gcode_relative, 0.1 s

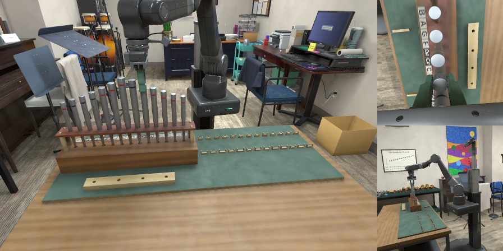R 502 -414 307, 0 0 -100, 99 -11 0, 22. Base. Camera 1214 -416 541, -85 19 -48, 22 98 0

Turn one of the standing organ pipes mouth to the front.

G91 G1 X0.2 Y0.4 Z-0.1 A0.0 B0.1 C6.4 S17.8
